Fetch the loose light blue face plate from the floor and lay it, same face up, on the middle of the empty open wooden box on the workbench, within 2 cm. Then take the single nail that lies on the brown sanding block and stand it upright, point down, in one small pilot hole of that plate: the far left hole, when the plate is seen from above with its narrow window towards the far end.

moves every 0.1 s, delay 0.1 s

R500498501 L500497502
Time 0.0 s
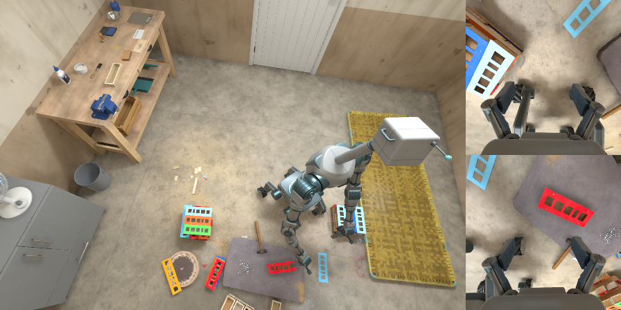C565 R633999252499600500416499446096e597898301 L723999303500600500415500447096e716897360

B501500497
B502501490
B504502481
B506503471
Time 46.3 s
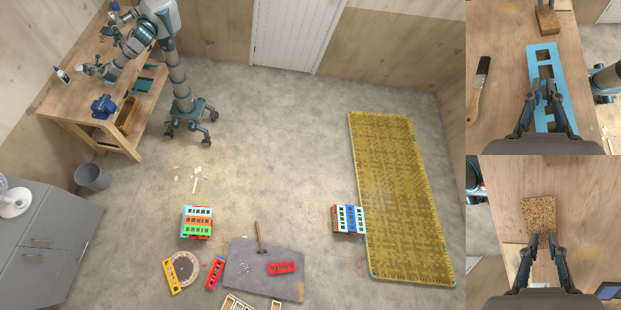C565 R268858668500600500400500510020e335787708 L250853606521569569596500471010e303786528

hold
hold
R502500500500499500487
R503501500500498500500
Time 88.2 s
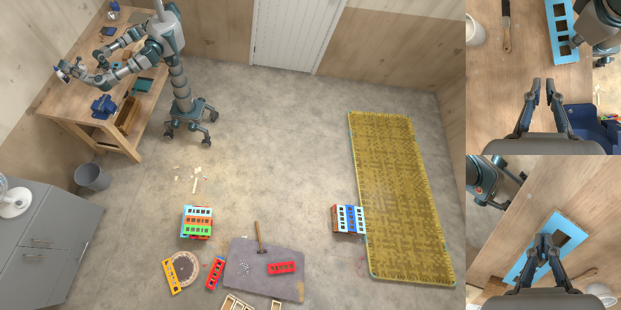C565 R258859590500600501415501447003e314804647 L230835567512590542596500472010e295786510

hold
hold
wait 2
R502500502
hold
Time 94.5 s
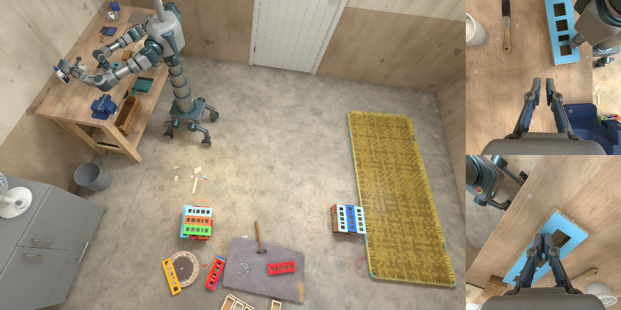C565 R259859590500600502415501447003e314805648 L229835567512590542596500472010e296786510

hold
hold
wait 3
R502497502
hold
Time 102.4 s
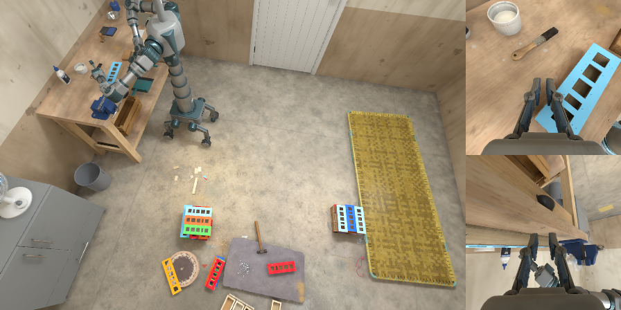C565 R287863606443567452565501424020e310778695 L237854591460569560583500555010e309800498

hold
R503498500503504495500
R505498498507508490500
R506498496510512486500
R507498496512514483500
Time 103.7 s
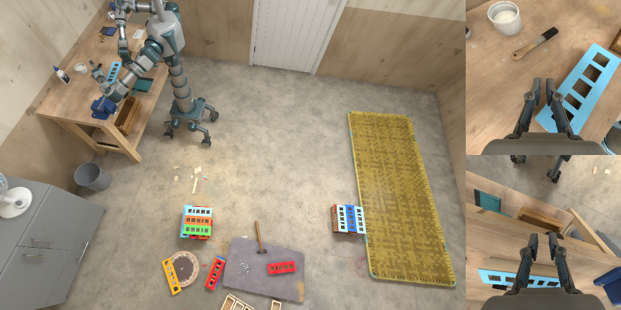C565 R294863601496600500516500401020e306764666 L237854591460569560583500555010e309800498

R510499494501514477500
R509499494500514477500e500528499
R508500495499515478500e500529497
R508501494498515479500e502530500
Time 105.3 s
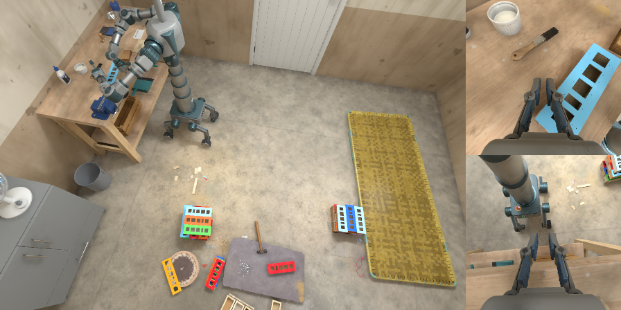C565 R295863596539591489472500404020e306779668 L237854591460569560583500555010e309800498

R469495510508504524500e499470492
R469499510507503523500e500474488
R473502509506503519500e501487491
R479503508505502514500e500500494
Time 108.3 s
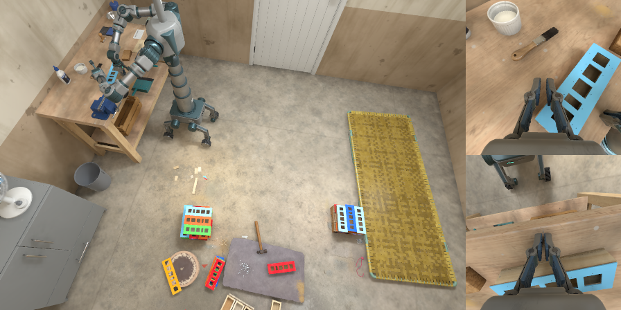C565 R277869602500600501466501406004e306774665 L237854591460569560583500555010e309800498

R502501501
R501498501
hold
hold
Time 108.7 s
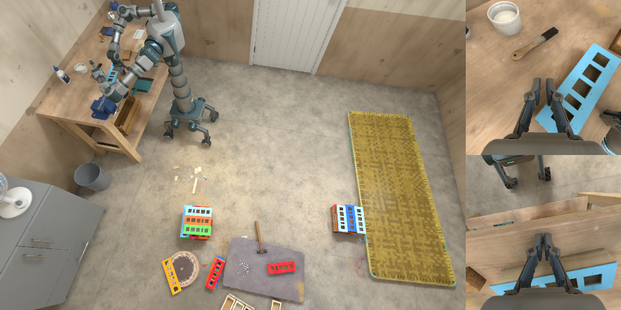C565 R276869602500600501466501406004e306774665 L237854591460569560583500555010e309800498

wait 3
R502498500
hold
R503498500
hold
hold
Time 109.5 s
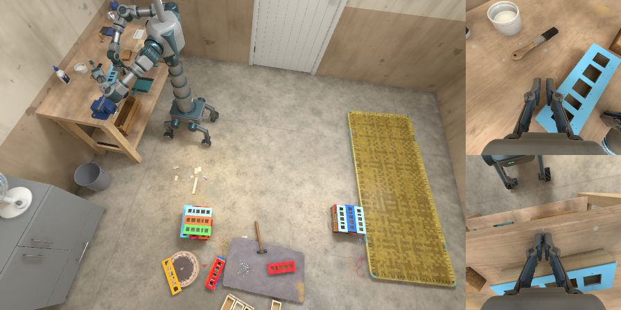C565 R277869602500600501466501406004e306774665 L237854591460569560583500555010e309800498

R501499501
R501500501
hold
R502500501
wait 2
R502503501
R502506501
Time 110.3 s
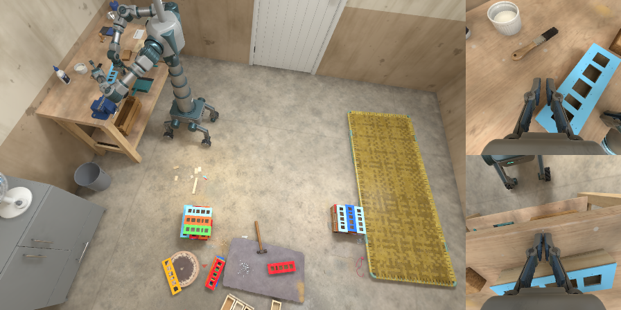C565 R277869602500600501466500406004e306774665 L237854591460569560583500555010e309800498

R502508501
R502510501
hold
hold
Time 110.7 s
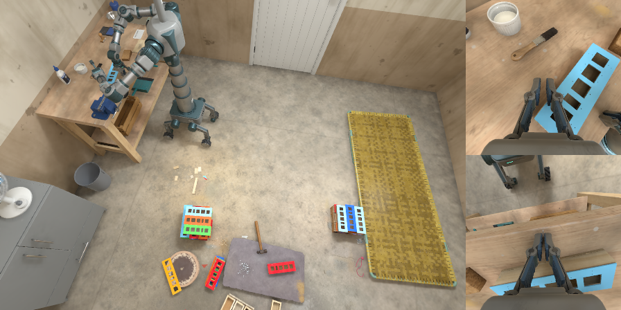C565 R277869602500600501466500406004e306774665 L238853591460569560583500555010e309800498

R502507501
R502504501
R502501501
R502499501499499500500
R502496501
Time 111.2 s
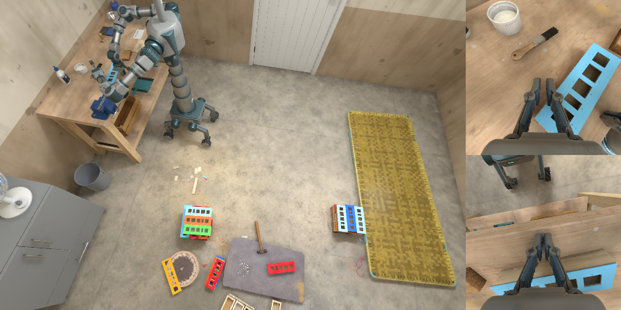C565 R277869602500600501466501406004e306774665 L237854591460569560583500555010e309801498

R502494501500500500500
hold
hold
hold
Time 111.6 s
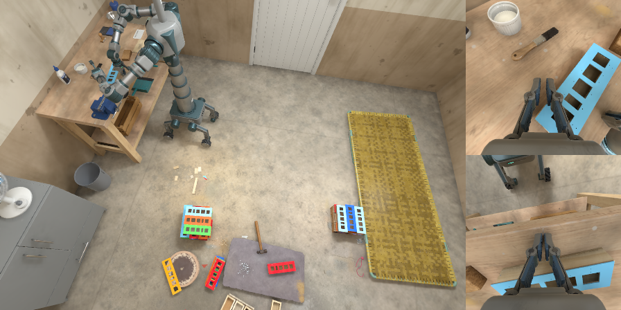C565 R277868602500600500466500406004e306773666 L237854591460569560583500555010e309800498

hold
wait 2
R501498501500500500505
hold
hold
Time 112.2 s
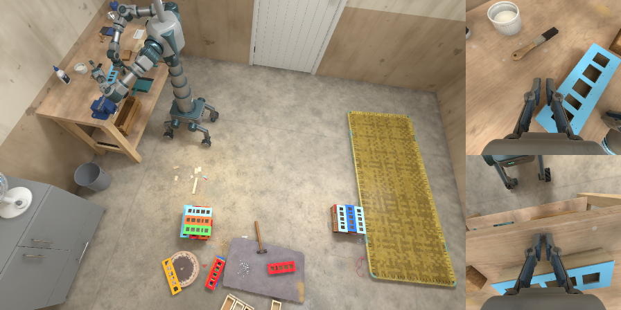C565 R277868602500600500466500406008e306773666 L237854591460569560583500555010e309800498

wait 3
R502499500500500500503
R502499500500500500503
R501499501500500501497
hold
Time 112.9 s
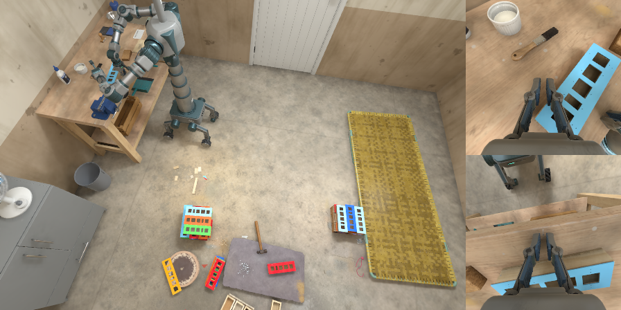C565 R277868602500600501467500406004e306773665 L237854591460569560583500555010e309800498

R501498501
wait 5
R502499501
hold
R501500501
R501500501
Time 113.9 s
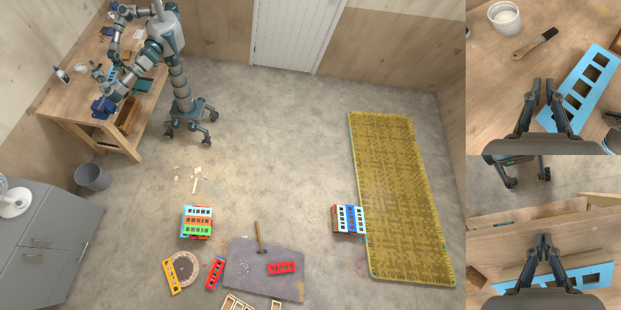C565 R277868602500600501466500406003e306773665 L237854591460569560583500555010e309800498

hold
R501499501
R501500501
hold
R502500500
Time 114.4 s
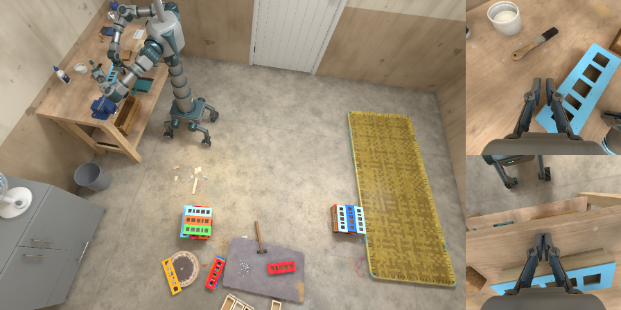C565 R277869602500600501466500406003e306774665 L237854591460569560583500555010e309800498

R502500500
R501501501
R501502501
hold
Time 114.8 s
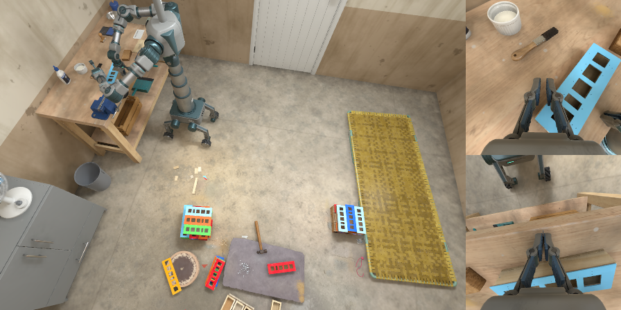C565 R277869602500600501467500406003e306774665 L237854591460569560583500555010e309800498

hold
R501504501
R501506501
R501507501
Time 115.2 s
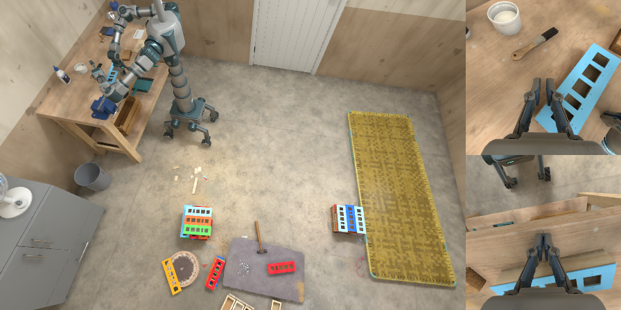C565 R277869602500600500466500406003e306774665 L237854591460569560583500555010e309800498

hold
R501505501
R501503501
R501502501
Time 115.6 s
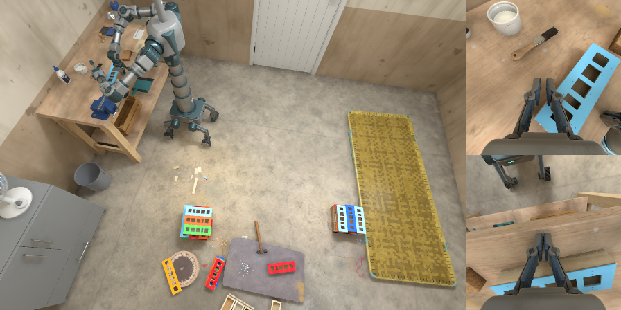C565 R277869602500600501466500406003e306775665 L237854591460569560583500555010e309801498

R501500501
hold
R501499501
Re500500497
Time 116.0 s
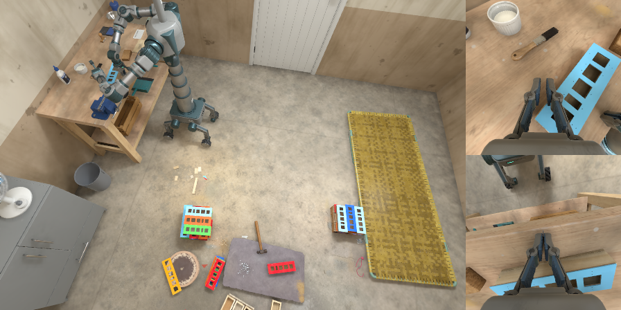C565 R277869602500600501467501406003e306774665 L237854591460569560583500555010e309800498

hold
R502499501
hold
hold
hold
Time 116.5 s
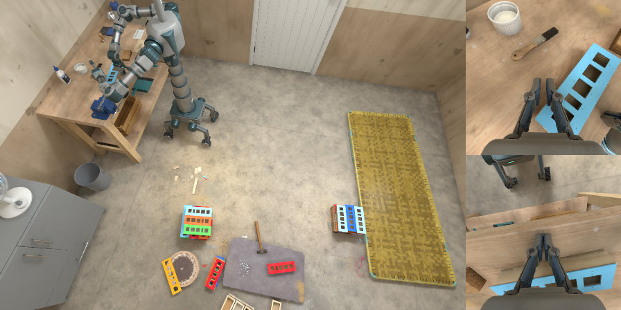C565 R277869602500600501467500406003e306774665 L237854591460569560583500555010e309800498

R501498501
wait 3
R501497501
hold
R500497501
R498496502
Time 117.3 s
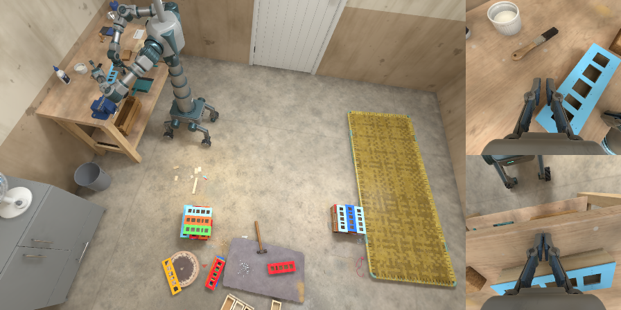C565 R277868602500600501467500406003e306773665 L237854591460569560583500555010e309800498

R495496503
R493497504
R494498504
R497499502
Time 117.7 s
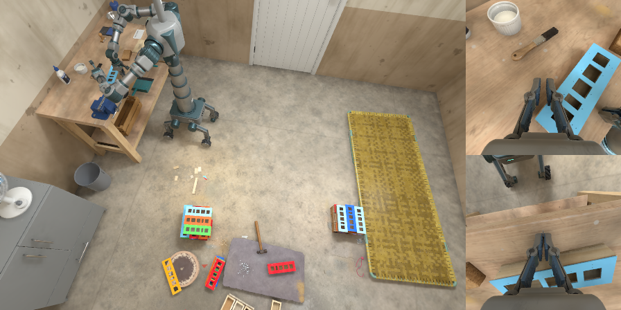C565 R274868603500600501467500406003e306774666 L237854591460569560583500555010e309800498

hold
hold
hold
R500495501499499502500
R498491501499498504500
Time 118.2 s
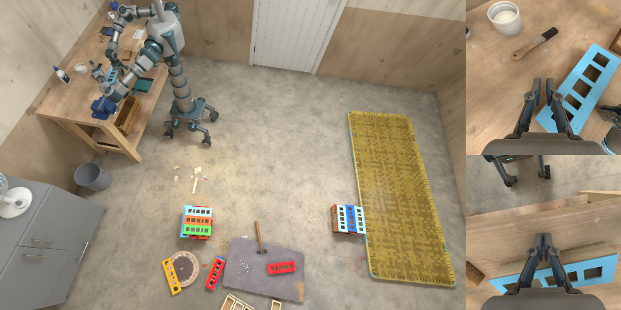C565 R273868603499600500467500406003e306774666 L237854591460569560583500555010e309800498

R497489501499497506500
R498490501500496509500e500486498
R499490500499496511500
R499489499499495511500
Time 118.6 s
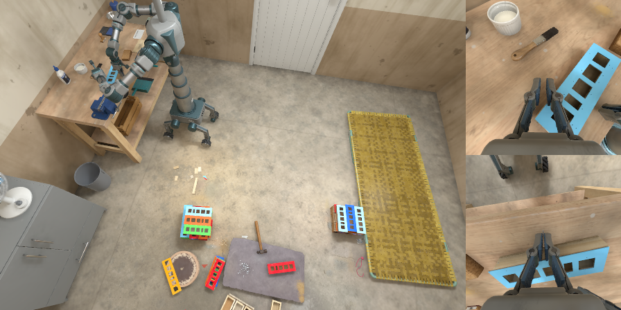C565 R272864603488599499472496404003e306767667 L237854591460569560583500555010e309801498

R498490499499495512500e500494502
R498491498499494513500e500498503
R499491496499494514500e500498501
R500491496499494515500e501494500
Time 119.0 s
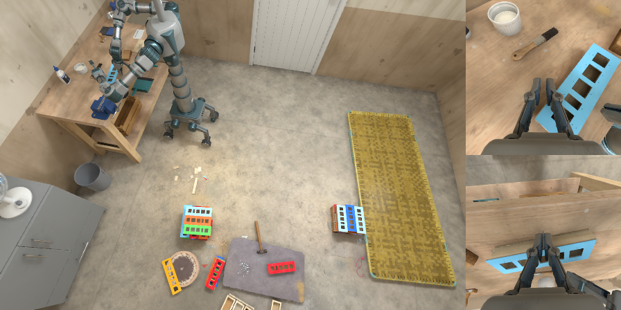C565 R270860602470595496482490402003e306764669 L237854591461569560583500555010e309800498

R500491495499493516500
R501494495499493516500
R500493494499493516500
R501494493499493516500e498511501
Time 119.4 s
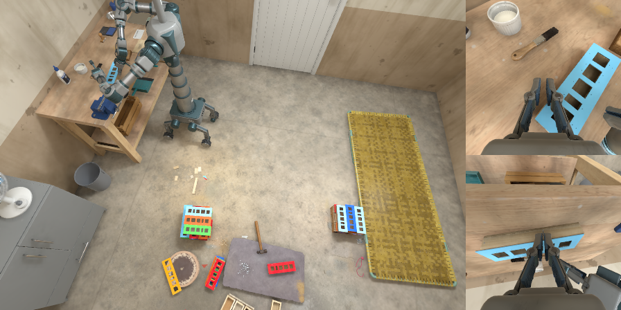C565 R270857599448585490495485401003e306762668 L237854591460569560583500555010e309801498

R501494493498493516500e497521506
R500495494498493517500
R501496495498493517500
R500494494499493517500e499517503
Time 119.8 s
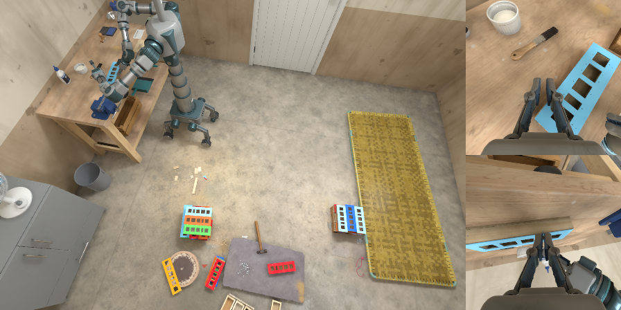C565 R270855596431570481510483402003e306768669 L237854591461569560583500555010e309800498

R500496494499493517500e500525505 Le499501501
R500496494498493517500e501525504
R499495494498493517500e502524504
R500499495499493515500e502527506
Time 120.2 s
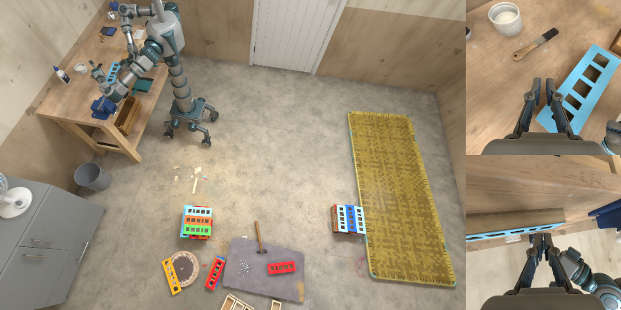C565 R269853593418550472525486404003e306778671 L237853591460569560583500555010e309800498

R498498495499493515500e503527508
R497498496499494515500e505529508
R496499496499494514500e506528508
R497500496498494513500e507528508
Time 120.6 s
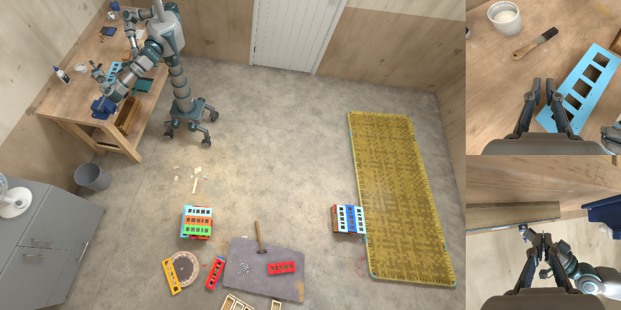C565 R268853590412531463536491407003e308790675 L237854591460569560583500555010e309800498

R496500497498494513500e507525507
R496500498499495512500e508524507
R495501498499496510500e509524507
R495502498499496508500e508521505
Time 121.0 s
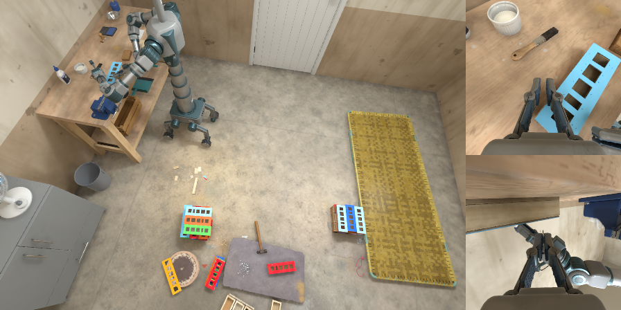C565 R265854589412514455545497411003e311801678 L237854591460569560583500555010e309800498

R495502498500497505500e505513501
R494501498500499502500
R497500499
hold
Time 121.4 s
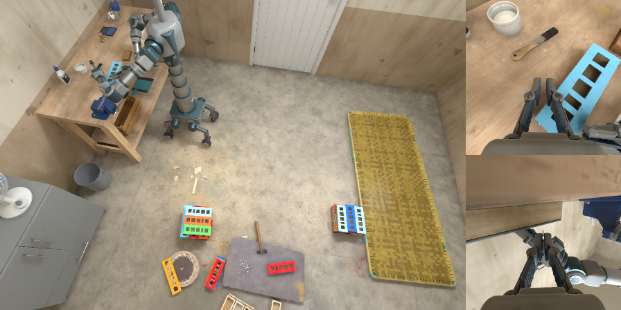C565 R263855587412508452548500412003e313805678 L237854591460569560583500555010e309800498

hold
hold
R500500501499500501500
R500501501499500502500
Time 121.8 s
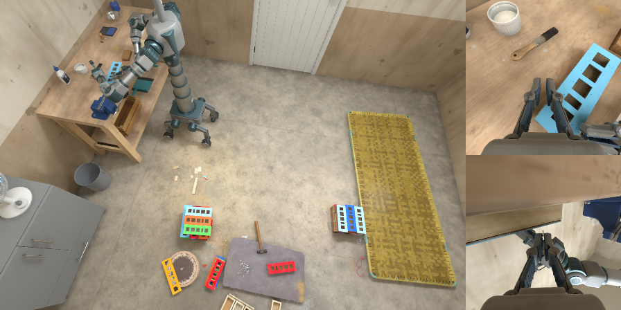C565 R262856587412507452548499412003e313805678 L237854591460569560583500555010e309800498

R501501501499500502500
R501501501499500502500
hold
hold
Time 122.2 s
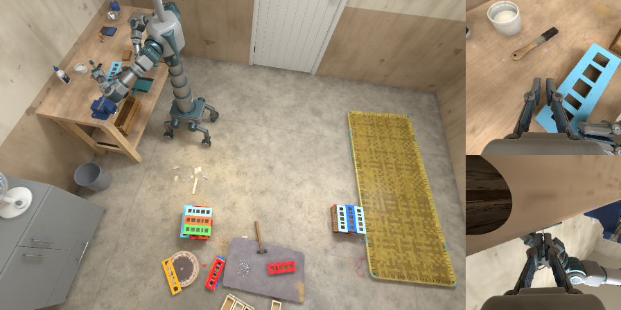C565 R262857587412505452548500412003e313807678 L237854591460569560583500555010e309800498

hold
L502498504500504500500
L504498508500509500500
L505498511499513500500
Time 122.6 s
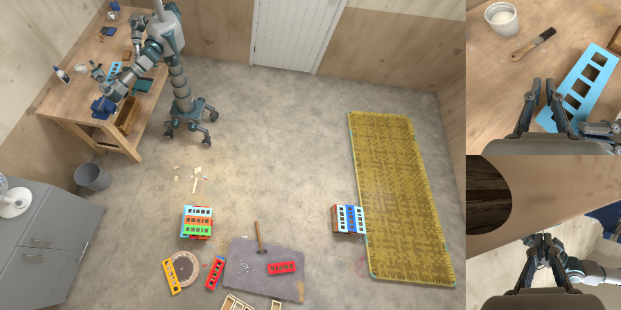C565 R262857587412505452548500412003e313807678 L238854593465569563587500550010e308800499

L506498512499516500500
L508498513499518500500
L509498512500518500500
L509498512500517500500
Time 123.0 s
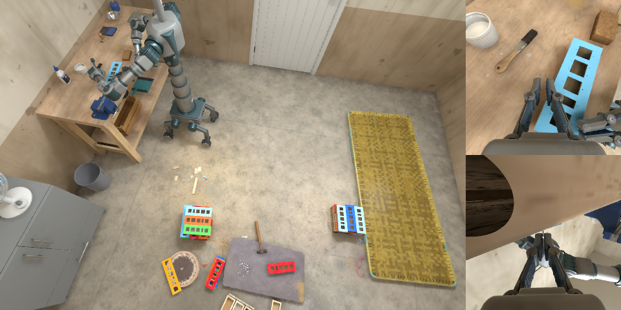C565 R262857587412505452548500412003e313807678 L240853598482570569597500525010e305801503

L510499512500517500500
L511498512500517500500
L512498510500517500500
L513498509500518500500
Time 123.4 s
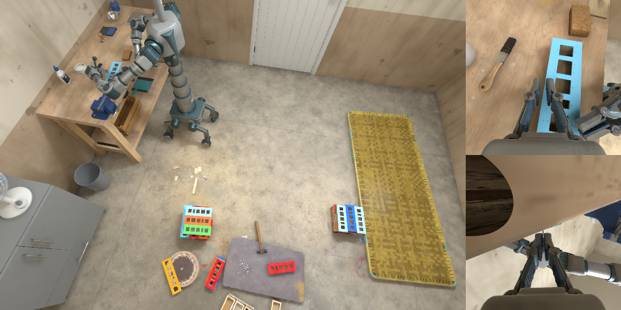C565 R262857587412505452548500412003e313807678 L244853602501570572600500499010e302804509

L513498509500517500500
L511498507500515500500
L509498506500512500500
L507499504499508500500
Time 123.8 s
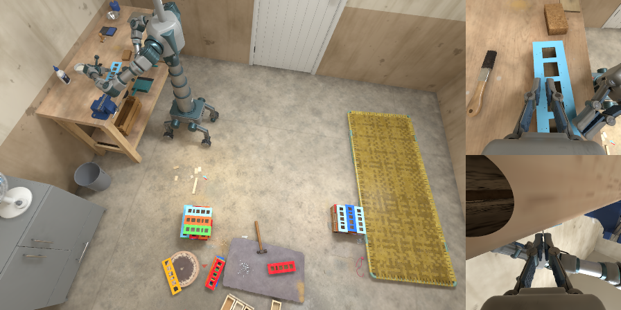C565 R262857587412505452548500412003e313807678 L249853605517569570597500476010e299805514

L506499503499506500500
hold
L502498501
hold
